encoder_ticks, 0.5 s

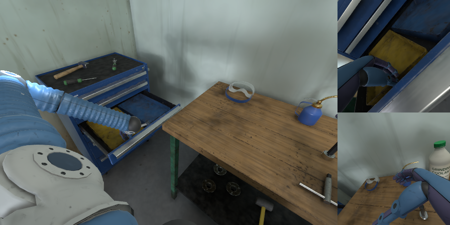R joints 52 42 -37 109 -114 54 -101, 766 -98 1123, 4 89 -45, 99 -9 -9, 116, tips 15 -27 139, 23 111 142, 6 111 142, -11 111 137. L joints 40 89 -80 115 34 -77 134, 407 703 691, 0 4 -100, -6 -100 -4, 11, tips 15 -29 146, 23 -55 142, 6 -55 141, -11 -55 138. Torso joints 390. Head 41 37. Camera 69 60 1449, 58 52 -62, 66 -75 -2
2636,2525,1623,3291,745,2658,902,116,15,-27,139,23,111,142,6,111,142,-11,111,137,2506,3065,1133,3354,2439,1166,3572,11,15,-29,146,23,-55,142,6,-55,141,-11,-55,138,390,2519,2473

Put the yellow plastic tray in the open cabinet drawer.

2635,2525,1623,3291,746,2658,902,116,15,-27,139,23,111,142,6,111,142,-11,111,137,2526,3111,1169,3409,2469,1133,3539,16,14,-26,145,23,-56,142,6,-57,142,-11,-58,138,390,2518,2473
